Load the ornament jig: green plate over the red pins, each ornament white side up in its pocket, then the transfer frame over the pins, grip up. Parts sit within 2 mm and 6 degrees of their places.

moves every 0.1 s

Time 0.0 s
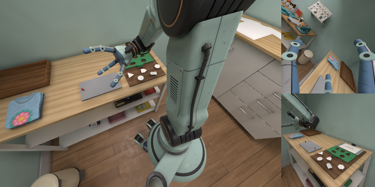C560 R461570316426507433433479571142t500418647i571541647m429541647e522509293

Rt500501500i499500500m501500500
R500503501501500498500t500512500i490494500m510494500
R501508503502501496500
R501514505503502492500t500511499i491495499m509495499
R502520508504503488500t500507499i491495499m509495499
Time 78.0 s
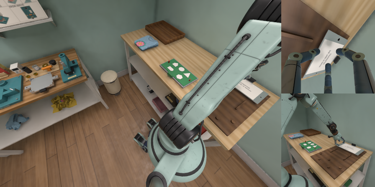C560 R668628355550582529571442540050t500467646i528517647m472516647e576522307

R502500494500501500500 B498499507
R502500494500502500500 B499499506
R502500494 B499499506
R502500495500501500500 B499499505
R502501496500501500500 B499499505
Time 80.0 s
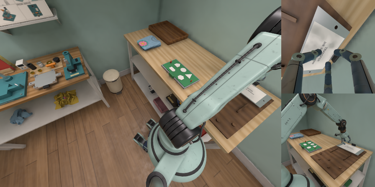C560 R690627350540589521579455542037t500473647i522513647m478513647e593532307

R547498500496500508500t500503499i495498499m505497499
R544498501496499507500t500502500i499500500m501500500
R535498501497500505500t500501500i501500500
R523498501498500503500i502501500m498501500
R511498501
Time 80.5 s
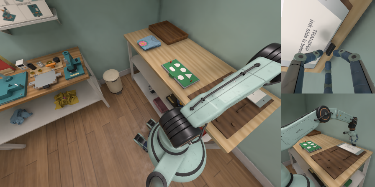C560 R710627350528595515584468545032t500476647i521512647m480512647e613556307

hold
hold
hold
R509507506
R516514510
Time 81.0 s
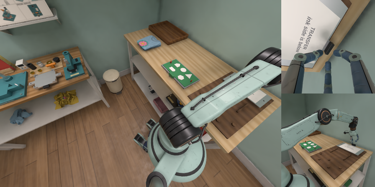C560 R712627351528595515583468545033t500476647i521512646m479512646e615560307

R515522510
R509523507
R504519503
R502513501
R500507500
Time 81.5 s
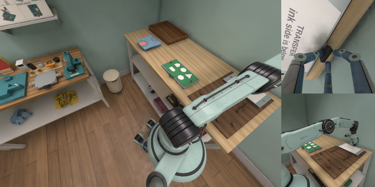C560 R717638354528595515584468545033t500476647i521512646m479512646e620574308

R500503500
hold
hold
R500500501500501500500t500505500i496498500m504498500
R500501501
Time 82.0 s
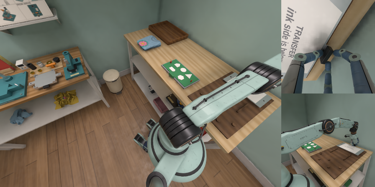C560 R717638354528595515584468544032t500477647i521512646m479512646e620574308

Rt500505500i496498500m504498500
Rt500501500i496498500m504498500
Rt500499500i496498500m504498500
Ri496497500m504497500
Ri496497500m504497500
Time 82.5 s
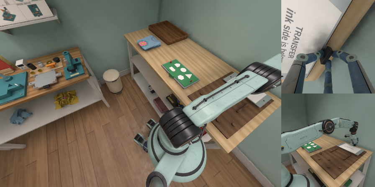C560 R717639354528595515584468544022t500479647i515509647m485509647e620574308

Ri496497500m505497500
Ri495497500m505497500
Ri495496500m506496500
Ri494496499m506496499
Ri494496499m506495499
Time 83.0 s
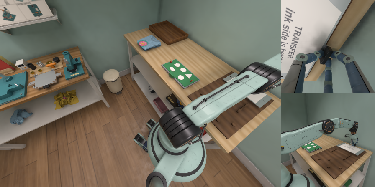C560 R717639354528595515584468544016t500478647i511507648m489507648e620574308

Ri493495499m507495499
Rt500505498i493495495m508494495
Rt500516492i481487485m520487484
Rt500526486i471482473m529481472
Rt500529484i468480470m531480469
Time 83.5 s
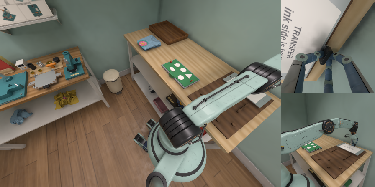C560 R717639354528595515584468544008t500480646i506505646m495505646e620575308

hold
R500498500
R498490499500500500500i470481471
R495482497
R493476496499500501500
